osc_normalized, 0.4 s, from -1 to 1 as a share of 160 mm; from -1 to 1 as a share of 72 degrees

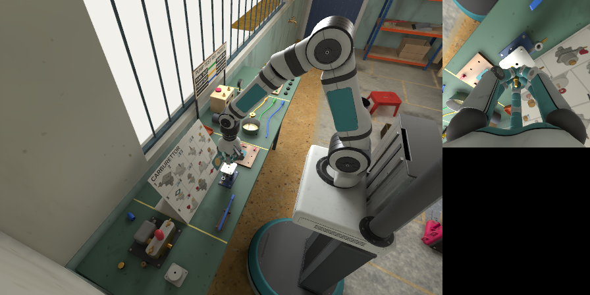R 479 -7 143, -1 0 -100, 100 -7 -1, 4, tips 0 -10 147, 9 -3 147, 6 8 147, -6 9 147, -10 -3 147. Base. Camera 236 612 935, 28 -62 -73, -91 -40 -1

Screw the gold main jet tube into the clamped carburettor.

[0.004, 0.012, -0.060, 0.000, 0.000, 0.000, 1.00, 0.000, 0.000, 0.000, 0.000, 0.000, 0.000, 0.000, 0.000, 0.000, 0.000, 0.000, 0.000, 0.000, 0.000, 0.000, 0.000, 0.000, 0.000]
